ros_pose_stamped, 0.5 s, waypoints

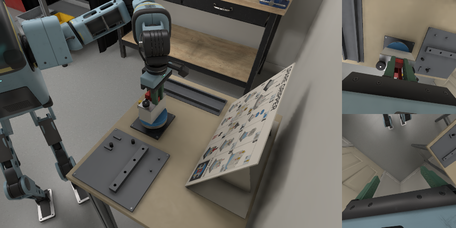R 429 -54 1186, 0 0 -100, 0 100 0, 110. L 370 507 988, 1 1 -100, 53 -85 0, 20. Base. Camera 904 254 1554, -59 34 -74, 47 88 3
right_pose: {position: {x: 0.4286, y: -0.0543, z: 1.1863}, orientation: {x: 0.000, y: 1.000, z: 0.000, w: 0.000}}
right_gripper: {position: 0.1100}
left_pose: {position: {x: 0.3697, y: 0.5069, z: 0.9878}, orientation: {x: -0.961, y: -0.278, z: -0.004, w: 0.002}}
left_gripper: {position: 0.0202}
base: {forward: 0.0000, left: 0.0000, turn_left: 0.000}

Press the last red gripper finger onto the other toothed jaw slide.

right_pose: {position: {x: 0.4281, y: -0.0536, z: 1.1863}, orientation: {x: 0.000, y: 1.000, z: 0.000, w: 0.000}}
left_pose: {position: {x: 0.3702, y: 0.5073, z: 0.9902}, orientation: {x: -0.961, y: -0.278, z: -0.007, w: 0.004}}
left_gripper: {position: 0.0352}
base: {forward: 0.0007, left: -0.0004, turn_left: 0.000}
